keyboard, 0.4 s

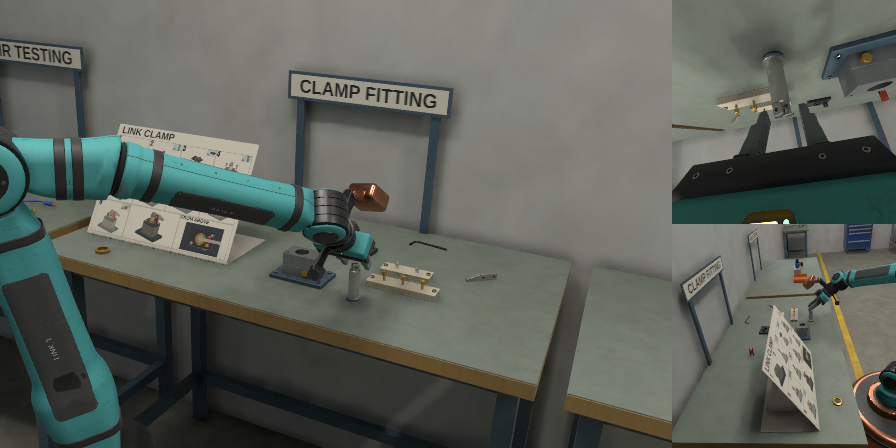R 72 532 1266, 32 67 67, -90 0 43, 41. Camera 1482, 2 34 94, 100 -5 0

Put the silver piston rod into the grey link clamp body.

> d1 f21
